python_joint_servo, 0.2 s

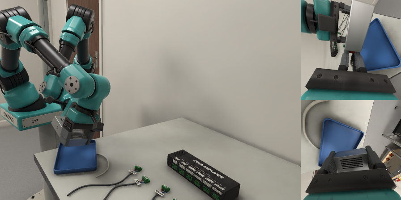R joints 1 52 72 140 -72 17, 692 -243 95, -15 -31 -94, 5 -95 30, 74. L joints -43 59 106 40 -55 -98, 604 -179 110, 91 -25 -33, -40 -30 -87, 14. Camera 1327 -603 438, -64 72 -27, 74 67 5
right.servo_j([0.014, 0.899, 1.254, 2.442, -1.252, 0.303])
right.gripper.move(0.074)
left.servo_j([-0.745, 1.026, 1.855, 0.699, -0.956, -1.711])
left.gripper.move(0.014)

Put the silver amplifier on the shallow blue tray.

right.servo_j([0.008, 0.902, 1.252, 2.447, -1.257, 0.346])
right.gripper.move(0.064)
left.servo_j([-0.746, 1.027, 1.845, 0.687, -0.943, -1.706])
left.gripper.move(0.000)
